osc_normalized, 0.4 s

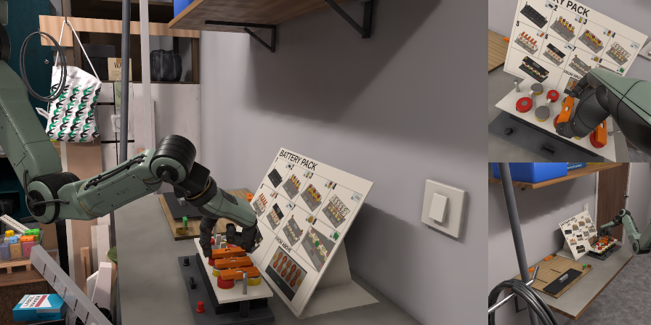R 255 -585 96, 18 19 -97, 72 -70 0, 47, tips 19 11 149, 19 100 150, 8 54 79, -13 51 70. Base. Camera -422 -1006 453, 85 49 -20, 50 -87 2

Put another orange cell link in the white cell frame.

[0.000, 0.000, -0.004, 0.000, 0.000, 0.000, 0.06, 0.004, -0.081, 0.000, -0.003, 0.078, 0.000, 0.000, 0.000, 0.007, 0.000, 0.000, 0.007, 0.000, 0.000, 0.000]
